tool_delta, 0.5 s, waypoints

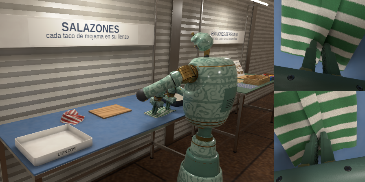R 283 620 1915, -14 98 16, -68 -21 70, 7. L 158 620 1789, -16 98 15, 69 22 -69, 12. Base. Camera 643, 1 24 97, 100 -2 0

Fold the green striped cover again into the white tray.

R499489497526500500526 L500513497475500500520 B500500500
